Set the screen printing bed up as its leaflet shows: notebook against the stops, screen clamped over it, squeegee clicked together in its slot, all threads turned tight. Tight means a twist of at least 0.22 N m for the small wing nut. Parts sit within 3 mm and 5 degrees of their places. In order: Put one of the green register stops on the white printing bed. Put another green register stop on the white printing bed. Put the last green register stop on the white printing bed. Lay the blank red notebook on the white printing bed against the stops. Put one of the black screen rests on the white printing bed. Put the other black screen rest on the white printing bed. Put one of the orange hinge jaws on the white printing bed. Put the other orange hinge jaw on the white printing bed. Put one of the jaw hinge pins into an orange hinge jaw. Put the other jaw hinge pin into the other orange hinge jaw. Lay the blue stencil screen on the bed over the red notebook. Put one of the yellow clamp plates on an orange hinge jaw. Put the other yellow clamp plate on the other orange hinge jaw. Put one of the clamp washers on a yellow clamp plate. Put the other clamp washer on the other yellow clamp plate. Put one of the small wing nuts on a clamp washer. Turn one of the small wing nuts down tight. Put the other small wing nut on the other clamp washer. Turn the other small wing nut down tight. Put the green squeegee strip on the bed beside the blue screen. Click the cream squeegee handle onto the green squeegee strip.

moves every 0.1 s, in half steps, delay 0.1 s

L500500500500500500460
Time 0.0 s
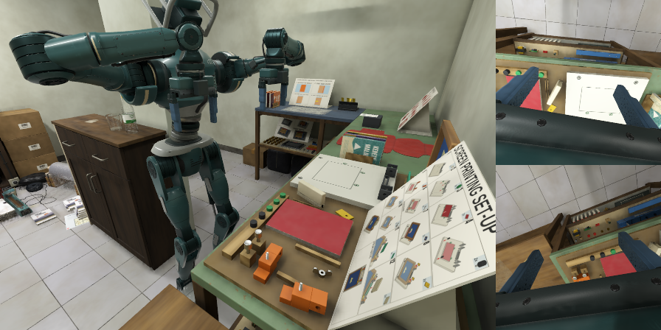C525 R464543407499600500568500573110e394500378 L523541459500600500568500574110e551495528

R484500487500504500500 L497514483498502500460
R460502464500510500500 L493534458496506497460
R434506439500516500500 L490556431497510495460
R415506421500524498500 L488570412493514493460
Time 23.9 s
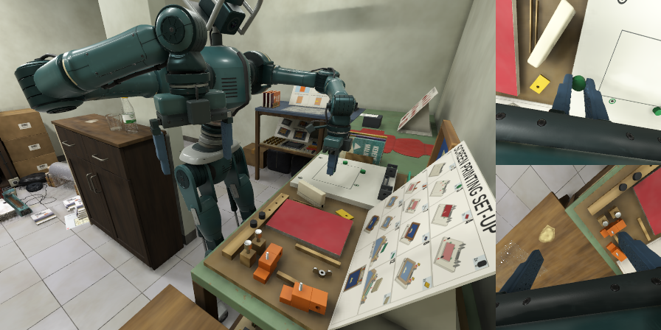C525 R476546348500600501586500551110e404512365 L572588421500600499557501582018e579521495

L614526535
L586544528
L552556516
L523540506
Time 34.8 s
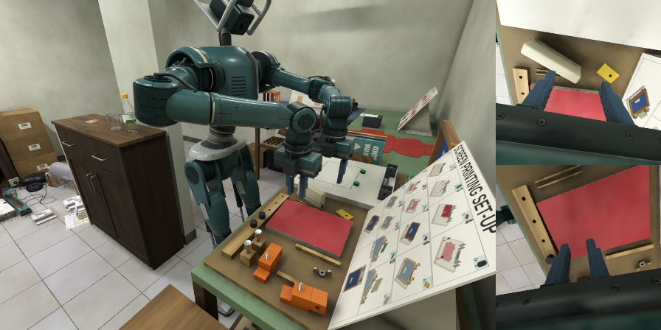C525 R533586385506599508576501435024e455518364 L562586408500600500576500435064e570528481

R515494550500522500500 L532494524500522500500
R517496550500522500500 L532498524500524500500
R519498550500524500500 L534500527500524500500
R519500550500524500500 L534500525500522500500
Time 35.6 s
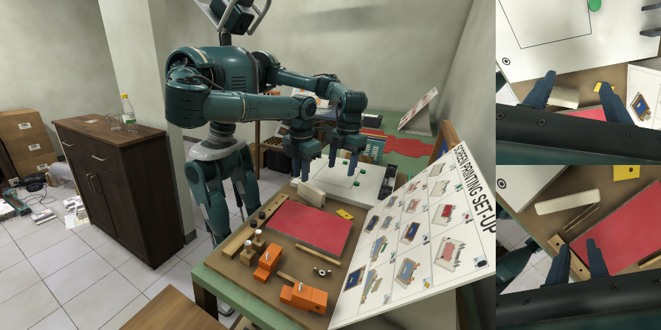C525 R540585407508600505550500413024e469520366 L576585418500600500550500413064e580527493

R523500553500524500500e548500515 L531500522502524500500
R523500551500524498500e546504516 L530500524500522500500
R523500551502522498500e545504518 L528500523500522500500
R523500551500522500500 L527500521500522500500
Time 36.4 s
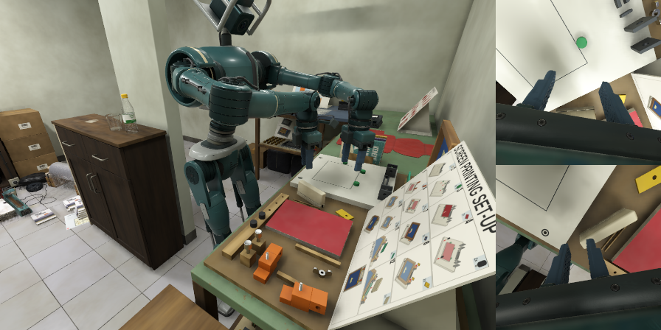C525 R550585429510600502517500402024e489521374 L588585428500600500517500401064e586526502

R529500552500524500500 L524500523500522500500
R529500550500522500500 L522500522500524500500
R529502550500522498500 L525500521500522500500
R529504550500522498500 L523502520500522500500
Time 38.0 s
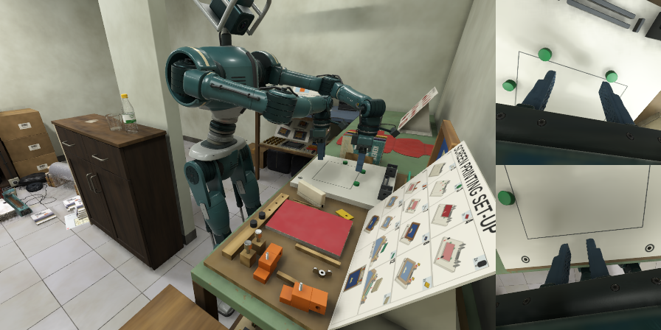C525 R574594468509599495453500412024e521530412 L604594444500600501452501412064e590528517

R511532508500514500500 L497532495500514500500
R505520505 L497518495
L498506500
hold
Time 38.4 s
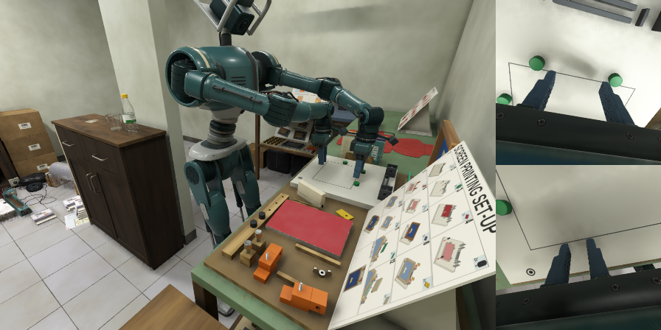C525 R577600471508600494443500418024e522534418 L604601444500600501443501418064e589531515

hold
B500499500
B500495500
B499488500
B498483500
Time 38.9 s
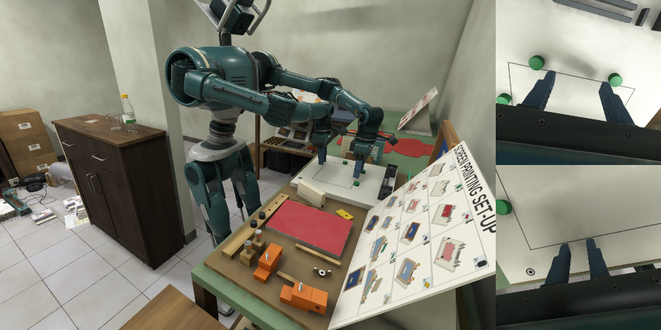C525 R576600471508599494444500417024e522534417 L603601443500600501443500418064e589531515

B498485500
B499492500
hold
hold
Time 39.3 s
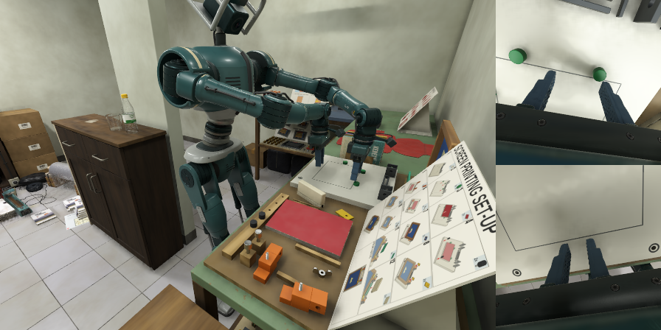C525 R572600466509599494444500417024e518534413 L599601439500600501443501418064e585531510

hold
hold
hold
hold
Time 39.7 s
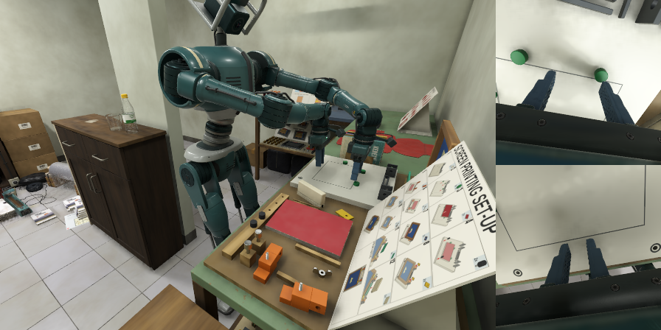C525 R572600466508599494444500417024e518534413 L600601439500600501443501418064e585531511

R488476498502492502500 L504476501500490500500
R473452491503480505500 L504452501500480500500
R457442470503472505500 L498440489500472500500
R444450451503466507500 L490446478500466500500
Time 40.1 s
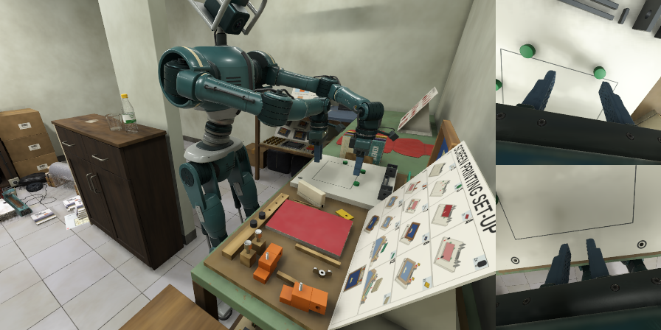C525 R570595465507600496449500414024e517531409 L600596439500600501449500414064e586529511

R435460433503464507500 L482458466500464498500
R433474423503462507500 L476472463500462498500
R436486415501462504500 L470482462500462498500
R442492408500462502500 L466488461500462498500
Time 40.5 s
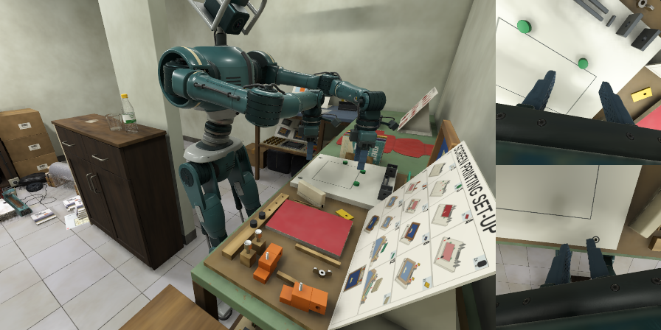C525 R557587452504600500473501404024e509527392 L597587433500600501474501404064e585525506

R444496404500462500500 L463494459500464498500
R446500405500462500500 L461498458498464500500
R450502406500462500500 L459498460498462498500
R454502404500464500500 L458500462500462498500
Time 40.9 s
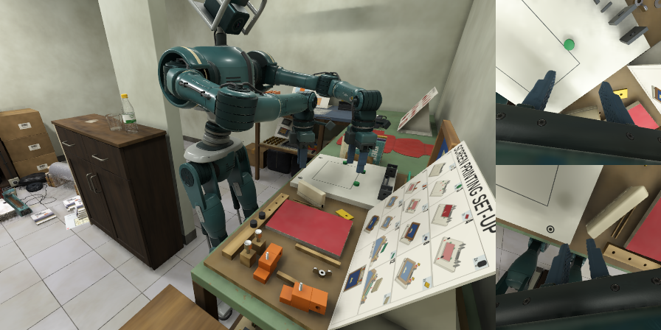C525 R544586429505600501505501400024e493524374 L588585423501600500505500400064e582525498

R455502402500464498500 L456500462500462498500
R457502403500462498500 L453500459500462498500
R458500405500462498500 L451498458500462498500
R463500404500462498500 L449500458500462498500
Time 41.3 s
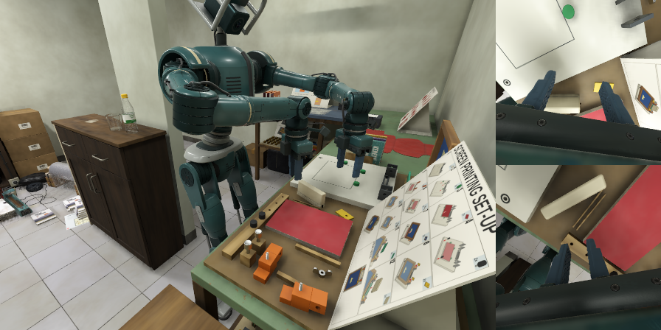C525 R535586408506600503532501405024e473523364 L578585414503600501533500406064e577526490

R465504404500462500500 L449502458500464498500
R467508404500462500500 L447504458500464498500
R470512407500462498500e442492494 L447510458500462498500
R472518407500462498500e446494496 L445516457500462500500
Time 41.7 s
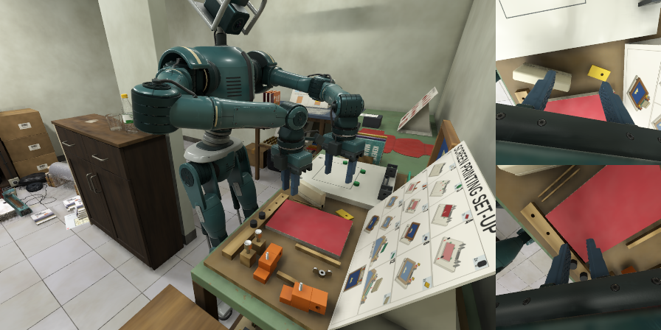C525 R528587387505600505557501418024e456521359 L567585405504600503557500418064e570526480

R475530412500460498500e460502499 L444528459500462500500
R481542423500462498500e478508500 L449540466500464498500
R492552444500468500500 L463550479500470498500
R500550465500476500500 L477548492500478500500
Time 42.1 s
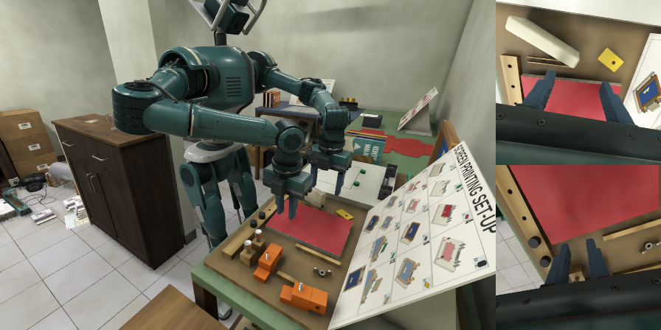C525 R524593371505600508576501435024e447521359 L557591398504600504576500435064e559529470

R503534486 L490532498500486500500
R503512496498496500500 L498512500
L500500500500500500500
hold
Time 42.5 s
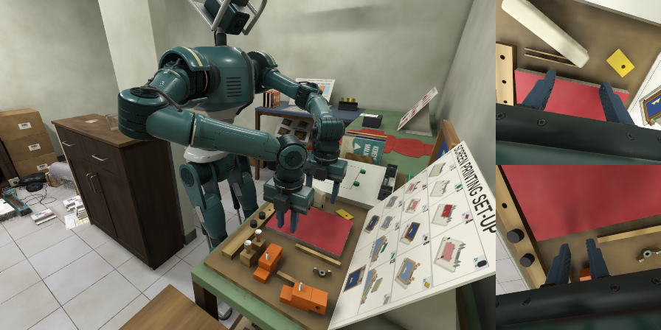C525 R524600367504600508582501443024e449524359 L554598397503600505583500444064e555532468

R500498500
hold
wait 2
R501518496500500498500 L500516500
R501536494503500496500 L498532500502500498500
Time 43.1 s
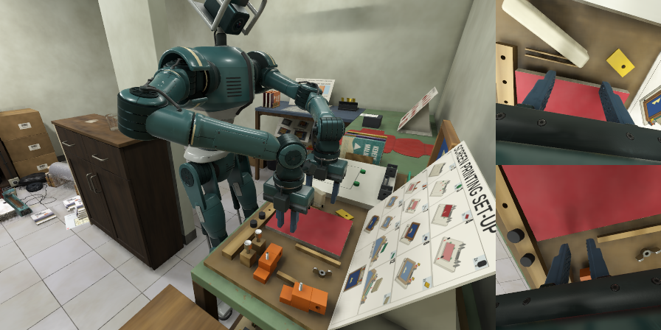C525 R524600367504600508582501443024e448524359 L554598397503600505583500444064e555532468

R501542496 L498536500
R503536496 L498530500500500498500
R502530498 L500526500
R502522500 L498522498
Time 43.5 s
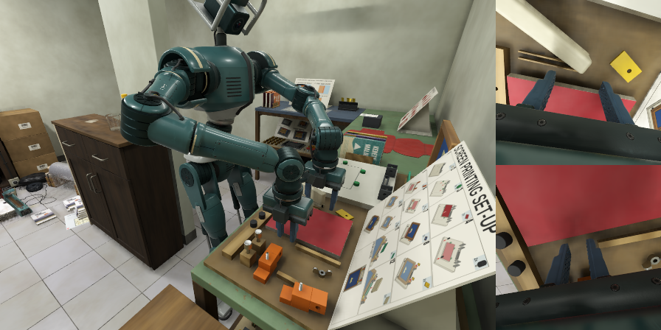C525 R524607366506599509582500443024e449527360 L554604397504600506583500444064e552535467

R503514505 L497514495
R506504509 L494504491
R508502512 L494500489
R508500512 L494500491
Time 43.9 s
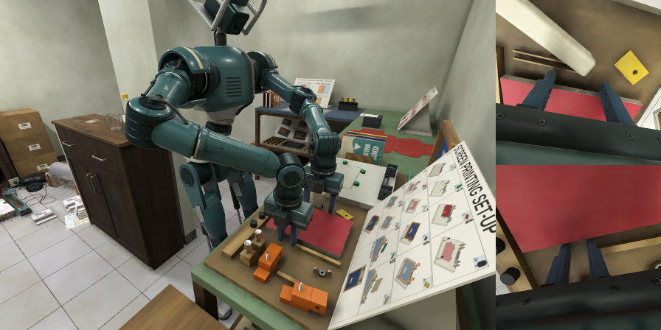C525 R525611367506599509582500443024e451528360 L553607396505600506583500444064e549536466

R506500511500498498500 L493500493
hold
hold
R508500510
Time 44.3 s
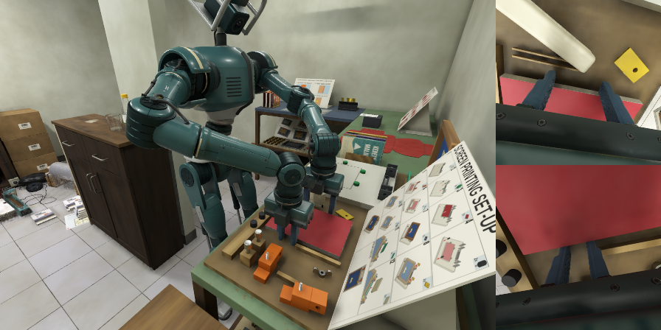C525 R525611367505600507582500443024e451528360 L553608395505600507582500443064e547536464

hold
R508496510 L493496493
R508492512 L493494493
R508488512 L493488493
R508482512 L491484492
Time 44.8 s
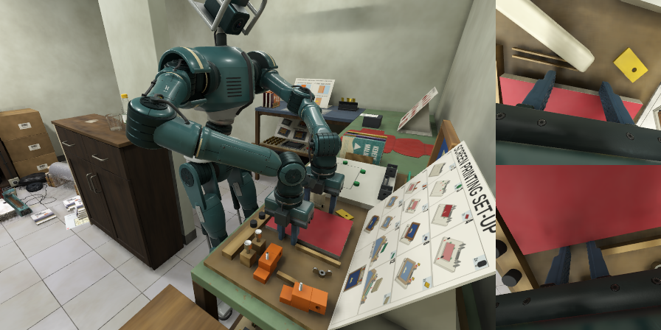C525 R525610367505600507582500443024e451528360 L553607395505600508582500443064e547536464

R508478512 L491480492
R508478512 L491480494
L491486494
L491494492
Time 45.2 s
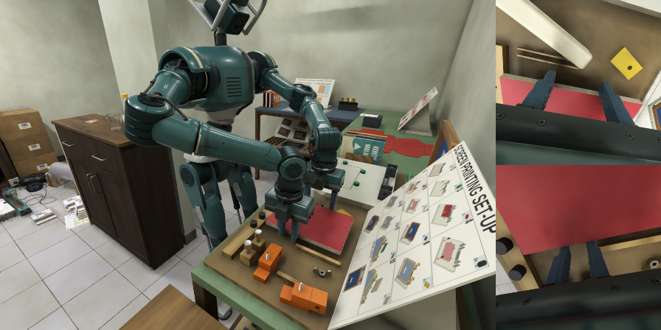C525 R525607367505600507582500443024e451527360 L553604396506600508582500443064e549534465

hold
hold
R506484511503502496500 L493488493498500502500
R505472515503506496500 L496476491495504503500
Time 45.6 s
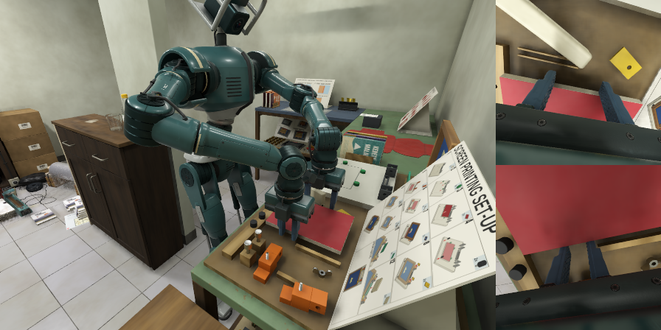C525 R525607367505600507582500443024e450527360 L554603396506600508582500443064e549534465

R506460523502510498500 L499464492495512503500
R506454532502516498500 L507458497495518503500
R511452541502520498500 L512456502495520503500
R516456548502520498500 L515460507495520503500
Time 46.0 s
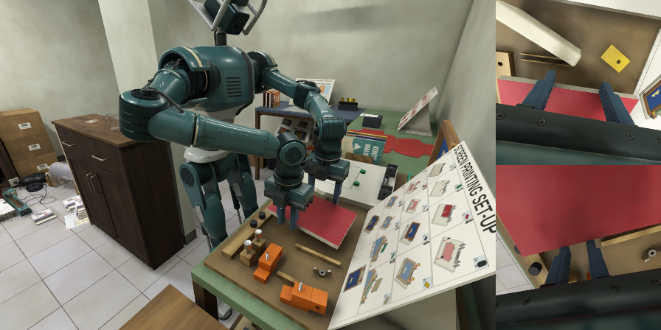C525 R525599371505600506576500435024e449524359 L556596396506600506576500435064e553531466

R521462553502520498500 L520466514497522504500
R526466560503522496500e524488500 L523470518497522504500
R527472562503522496500e532490502 L522476522497522504500
R529478562502520498500 L522482522495522505500
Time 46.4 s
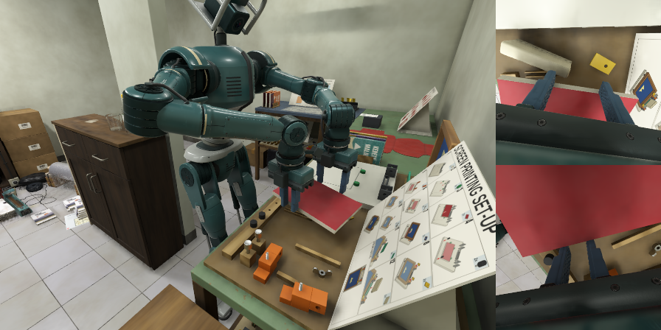C525 R528592381506600505564500423024e451522359 L563589400506600505564500423064e561527471

R531482563502522498500 L524488525497522506500
R533486563501522496500 L524490525497522506500
R533488563501522496500 L522494524497522506500
R531490563500522498500 L520496524497522506500
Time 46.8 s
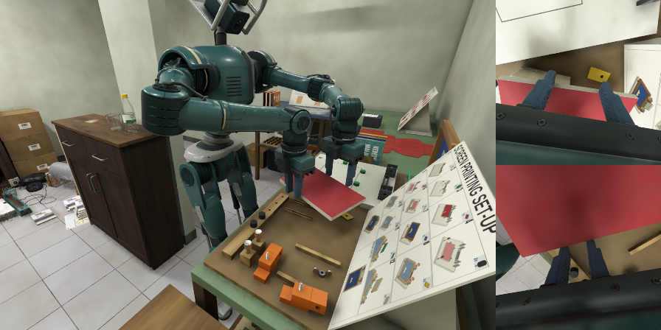C525 R532590393506600503550500414025e459522360 L570587407506600504550500414064e569526479

R533492563502522498500 L520498524497522504500
R535494563503522496500 L520498524497522504500
R538494562501522496500 L520498526497522506500
R538492562500522498500e559500521 L520500526499522506500
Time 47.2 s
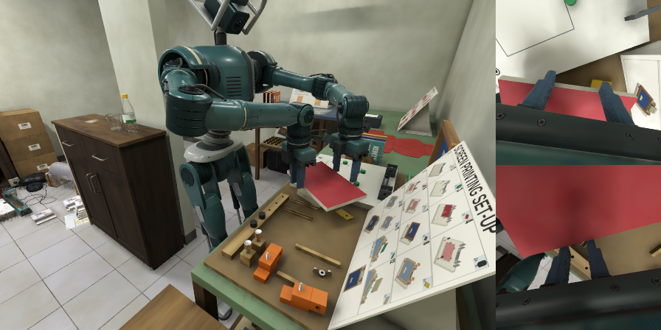C525 R537589406505600502535500406025e470524363 L577587413506600502535500406064e574526485

R539492562500522498500e559500523 L520500526499522506500
R540494560501522496500e558500527 L518500524497522506500
R540494558501522496500e554506528 L516498523497522506500
R540494560501524496500e555508532 L516500525499522506500
